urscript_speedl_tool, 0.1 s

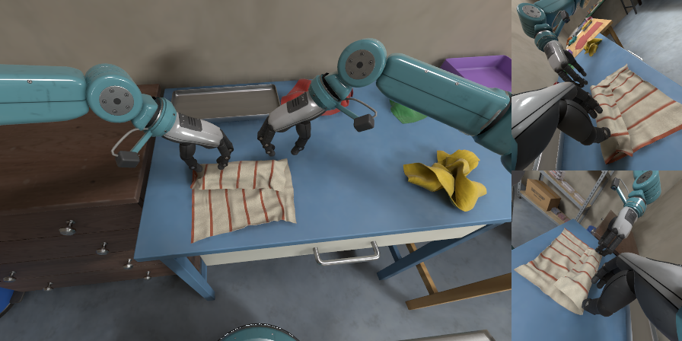R 60 400 343, -2 100 0, -100 -2 1, 34, tips 15 22 125, 21 71 125, 4 71 125. L -98 407 306, 0 100 2, -96 1 -27, 31, tips 15 -24 124, 21 -70 125, 5 -70 126. Base. Head -6 54. Camera 1259, 0 81 58, 100 0 0

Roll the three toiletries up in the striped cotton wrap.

speedl(in_tool([0.119, 0.005, 0.012, 0.08, -0.01, 0.14]), a=5) # right
rq_move(163) # right
set_thumb([0.000, 0.000, 0.000]) # right
set_index([0.000, 0.000, 0.000]) # right
set_middle([0.000, 0.000, 0.000]) # right
speedl(in_tool([0.121, 0.047, -0.001, 0.00, 0.00, 0.00]), a=5) # left
rq_move(166) # left
set_thumb([0.000, 0.000, 0.000]) # left
set_index([0.000, 0.000, 0.000]) # left
set_middle([0.000, 0.000, 0.000]) # left
set_base([0.000, 0.000, 0.00])
set_head([0.00, 0.00])
